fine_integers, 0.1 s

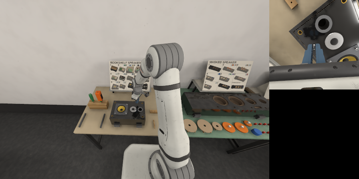R 508 147 175, 0 -1 -100, -87 50 -1, 8. Base. Head 2 44. Camera 6 153 816, 72 3 -70, 4 -100 0
50835,14688,17514,-15761,27159,-110,770,0,0,0,352,7731

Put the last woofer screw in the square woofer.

50740,20585,17890,-15747,27131,-24,0,10,6,-6,348,7730
